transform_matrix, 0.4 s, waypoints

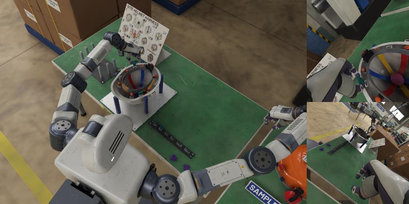R 600 -500 1093, 0 0 -100, 17 99 0, 11, tips 15 28 125, 16 65 125, 6 44 74, -10 41 66, -22 39 59. L 722 311 994, 0 -1 -100, -75 66 0, 10, tips 15 -29 124, 15 -63 125, 7 -45 62, -10 -42 56, -22 -41 51. Base. Camera -155 -296 2113, 49 27 -83, 48 -88 0
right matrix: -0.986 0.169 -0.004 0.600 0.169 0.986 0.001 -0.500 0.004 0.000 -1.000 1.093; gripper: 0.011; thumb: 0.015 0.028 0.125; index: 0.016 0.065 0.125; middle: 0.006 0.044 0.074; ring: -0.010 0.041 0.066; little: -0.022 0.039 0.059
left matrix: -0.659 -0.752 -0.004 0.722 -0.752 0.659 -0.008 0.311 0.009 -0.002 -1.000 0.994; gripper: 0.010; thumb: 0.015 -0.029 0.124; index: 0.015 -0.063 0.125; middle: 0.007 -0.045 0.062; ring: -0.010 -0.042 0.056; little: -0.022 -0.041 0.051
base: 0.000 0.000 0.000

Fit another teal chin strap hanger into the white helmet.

right gripper: 0.012; index: 0.015 0.066 0.125
left matrix: -0.646 -0.763 0.003 0.721 -0.763 0.646 -0.004 0.312 0.001 -0.005 -1.000 0.983; gripper: 0.000; thumb: 0.016 -0.043 0.120; index: 0.017 -0.050 0.121; ring: -0.010 -0.042 0.057; little: -0.021 -0.041 0.051
